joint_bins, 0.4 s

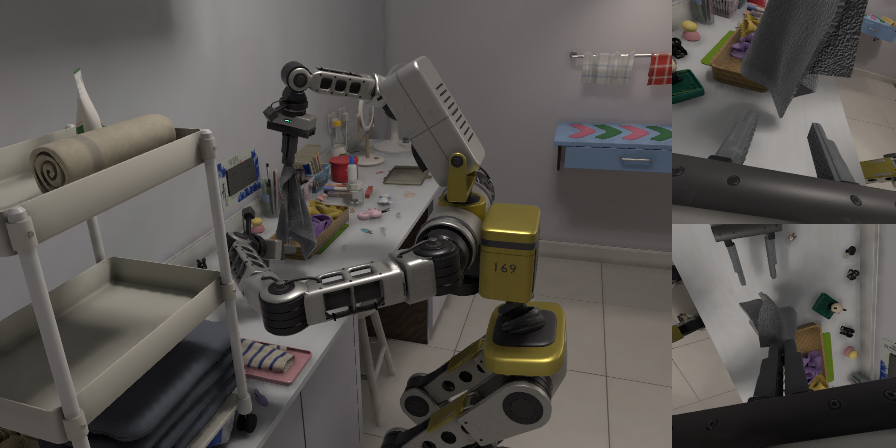R joints 143 6 -119 57 136 -96 -47, 484 -56 1102, 20 -1 -98, 98 -1 20, 4. L joints 84 41 -84 87 144 -53 -65, 488 22 890, -6 -91 -40, -100 4 5, 56. Torso joints 235. Base. Camera -159 1219 1492, 35 -86 -37, -93 -36 -6

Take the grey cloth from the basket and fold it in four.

128 128 128 128 128 128 128 6 128 140 124 154 116 164 146 129 128 128 128 128
